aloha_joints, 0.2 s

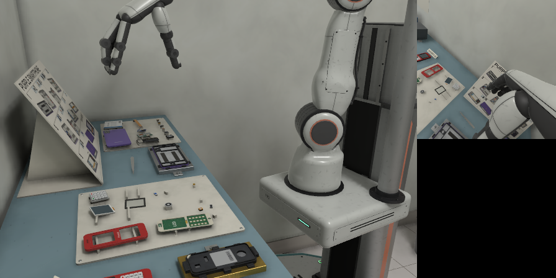R joints 31 -14 97 -2 77 -56, 502 -164 275, 0 1 -100, 100 0 0, 136, tips 21 -15 175, 30 148 177, 6 149 178, -18 150 173, -40 147 146. Torso joints 359. Base. Camera 766 702 394, -43 -84 -34, -89 46 -1
[0.536, -0.236, 1.686, -0.034, 1.350, -0.972, 1.00, 0.021, -0.015, 0.175, 0.030, 0.148, 0.177, 0.006, 0.149, 0.178, -0.018, 0.150, 0.173, -0.040, 0.147, 0.146, 0.359, 0.000, 0.000, 0.000]

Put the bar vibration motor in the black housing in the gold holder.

[0.534, -0.238, 1.687, -0.036, 1.347, -0.969, 1.00, 0.021, -0.015, 0.175, 0.030, 0.148, 0.177, 0.006, 0.149, 0.178, -0.018, 0.150, 0.173, -0.040, 0.147, 0.146, 0.359, -0.020, 0.040, 0.000]
